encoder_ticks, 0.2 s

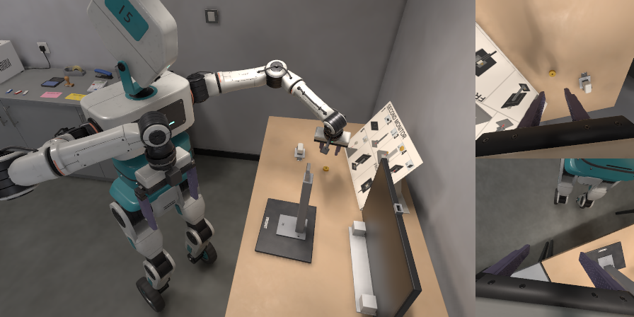R joints 124 39 -99 103 -62 97 -116, 409 -163 338, 0 0 -100, 0 100 0, 128. L joints 103 53 -123 67 82 -89 126, 484 570 137, -20 47 -86, -92 -38 1, 50. Torso joints 389. Base. Camera 911 -429 965, -53 55 -65, 73 68 -2
3457,2493,927,3221,1347,3150,726,128,3216,2646,643,2808,2976,1030,3480,50,389,0,0,2048

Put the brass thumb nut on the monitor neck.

3456,2494,927,3221,1347,3150,725,128,3144,2646,648,2776,2941,1082,3481,50,389,0,0,2048
